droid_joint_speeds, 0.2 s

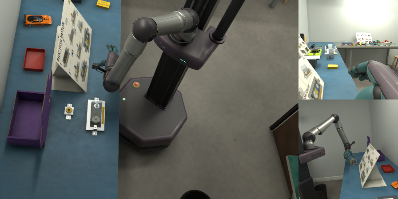R joints 13 64 -2 97 133 -83 23, 326 -265 161, -26 -67 -69, -91 -7 41, 96, tips 15 -11 123, 21 104 124, 4 106 125, -13 106 122, -28 104 102. Torso joints 831. Base. Camera 1281 290 1730, -49 -13 -86, -55 81 20

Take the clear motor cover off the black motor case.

[-0.20, -0.07, 0.06, 0.22, -0.35, 0.17, -0.08, 0.00, 0.000, 0.005, 0.003, 0.000, -0.006, 0.003, 0.000, -0.008, 0.000, 0.000, -0.005, 0.000, 0.000, -0.005, 0.000, 0.000, 0.000, 0.000, 0.00]
